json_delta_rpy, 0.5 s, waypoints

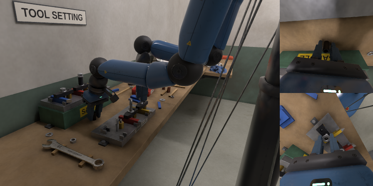R 371 29 91, 0 -1 -100, -87 50 0, 24. L 528 169 21, 25 -7 -97, 25 97 0, 28. Base. Camera 46 718 375, 41 -85 -33, -90 -44 3

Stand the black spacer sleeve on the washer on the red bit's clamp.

{"right": {"position": {"x": -0.3, "y": -4.6, "z": 8.2}, "grip": 0.19}, "left": {"position": {"x": -0.5, "y": -0.3, "z": 10.7}, "grip": 0.13}, "base": {"forward": 0.0, "left": -0.1, "turn_left": 0.0}}
